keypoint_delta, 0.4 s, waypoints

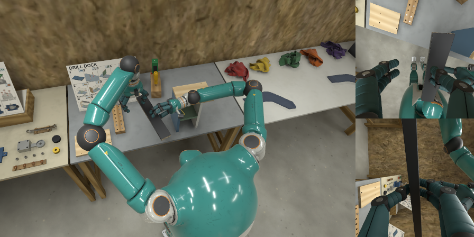R -61 884 651, -85 2 -52, 2 -100 -8, 9, tips 0 -13 144, 12 12 146, -12 13 146. L -142 822 660, 0 100 -1, 85 0 53, 64, tips 0 41 145, 12 -40 146, -12 -40 147. Base. Camera 1235, 5 81 58, 100 -7 0

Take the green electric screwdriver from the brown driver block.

R641481561501491499501508501t500538472i500464478m500468481 L500500499504499503496499499t500501500i500500500m500499500 B500500500
